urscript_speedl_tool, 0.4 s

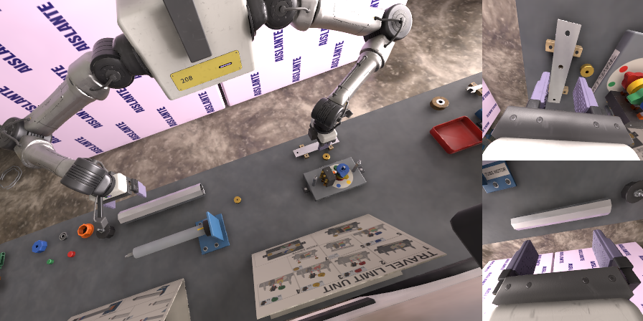R -477 628 215, 0 100 0, -96 0 -29, 94. L 161 789 445, 0 100 0, 30 0 -96, 42. Base. Camera 851, -16 89 44, 98 18 0

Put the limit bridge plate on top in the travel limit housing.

speedl(in_tool([0.000, 0.000, 0.000, 0.00, 0.00, 0.00]), a=5) # right
rq_move(0) # right
speedl(in_tool([0.002, -0.008, 0.005, 0.00, 0.00, 0.00]), a=5) # left
rq_move(140) # left
set_base([0.000, 0.000, 0.000])
